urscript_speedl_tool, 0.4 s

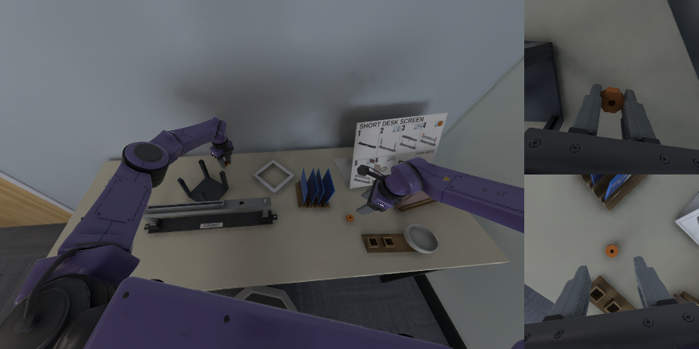R 356 553 298, -6 98 16, 51 -11 85, 56. L -179 652 573, 0 100 0, 64 0 77, 28. Base. Camera 707, 0 79 61, 100 0 0

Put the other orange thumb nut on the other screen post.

speedl(in_tool([-0.008, 0.005, 0.050, 0.13, -0.07, -0.70]), a=5) # right
rq_move(103) # right
speedl(in_tool([0.000, 0.000, 0.000, 0.00, 0.00, 0.00]), a=5) # left
rq_move(206) # left
set_base([0.000, 0.000, 0.000])
